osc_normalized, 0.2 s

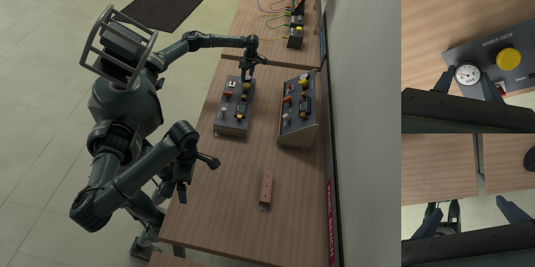R 328 -348 324, 1 0 -100, 0 -100 0, 110. L 495 517 89, -1 0 -100, -62 -78 0, 53. Base. Camera 442 -860 1107, -10 67 -73, 99 15 0

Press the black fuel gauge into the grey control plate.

[0.000, 0.000, 0.000, 0.000, 0.000, 0.000, -1.00, -0.002, 0.002, -0.024, 0.000, 0.000, 0.000, 0.22, 0.000, 0.000, 0.000]
